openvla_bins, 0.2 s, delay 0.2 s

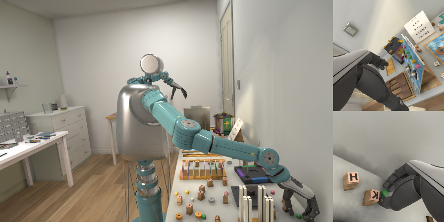R 450 348 665, 7 98 17, 89 2 -45, 23, tips 15 28 125, 21 66 126, 4 66 125. L 103 -113 1650, 8 98 17, -100 9 -2, 96, tips 15 12 123, 21 -106 124, 4 -106 125. Base. Camera 507, -8 -98 -17

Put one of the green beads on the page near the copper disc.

128 127 128 128 128 128 46 128 131 128 128 124 128 128 125 128 128 128 128 128 128 128 255 128 128 128 128 128 128 128 128 128 128 128 128
